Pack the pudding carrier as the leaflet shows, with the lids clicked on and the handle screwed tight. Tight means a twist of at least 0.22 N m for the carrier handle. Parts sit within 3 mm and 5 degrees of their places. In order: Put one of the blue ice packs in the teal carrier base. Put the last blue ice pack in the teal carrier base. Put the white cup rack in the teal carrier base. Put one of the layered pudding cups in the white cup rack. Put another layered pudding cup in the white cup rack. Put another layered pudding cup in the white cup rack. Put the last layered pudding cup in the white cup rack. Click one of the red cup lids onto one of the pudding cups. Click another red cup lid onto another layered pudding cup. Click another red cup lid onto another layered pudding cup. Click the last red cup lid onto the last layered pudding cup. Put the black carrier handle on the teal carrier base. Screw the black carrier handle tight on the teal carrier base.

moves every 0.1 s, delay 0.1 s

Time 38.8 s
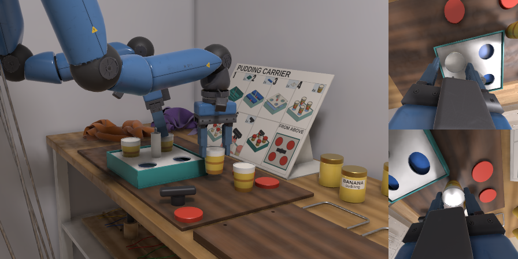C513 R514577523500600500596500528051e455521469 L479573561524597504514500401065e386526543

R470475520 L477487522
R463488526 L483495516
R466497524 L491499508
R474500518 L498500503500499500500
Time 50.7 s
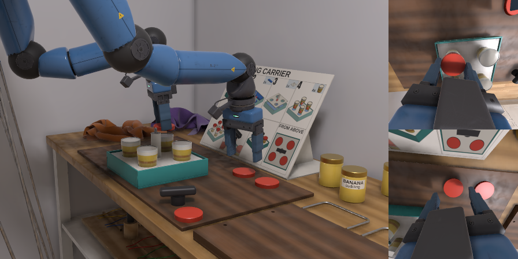C513 R535586534507599509573500432073e471512480 L482571558512599503528500404058e397524544

R501516501494500505500 L500515500
R501525501495500505500 L500512500
R500521500 L500508500
R499513500499500500480 L500504500
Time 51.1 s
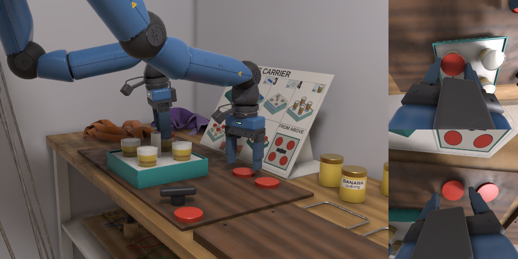C513 R536594534500600500573500431073e479504487 L482577557512599503528500404058e396524544

R499507499 L499498500
L499493500
L501491500
L501493500
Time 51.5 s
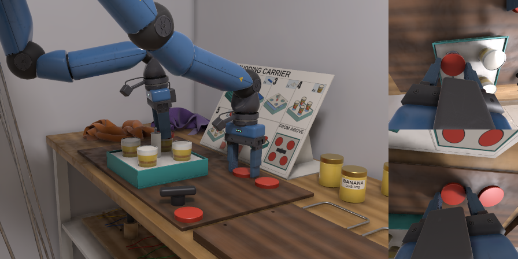C513 R536597534500600500573500431058e480502488 L482576557512599503528500404057e396524544

hold
hold
hold
hold
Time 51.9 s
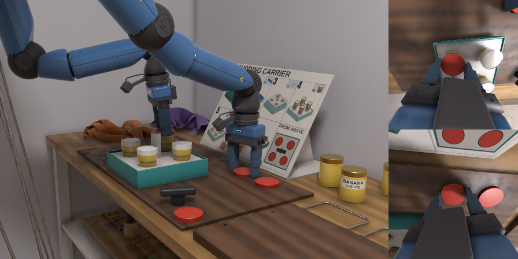C513 R536597534500600500573500431058e480503488 L482575557512599503528500404057e396524544

hold
R500500500 L500499500
hold
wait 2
L499503500
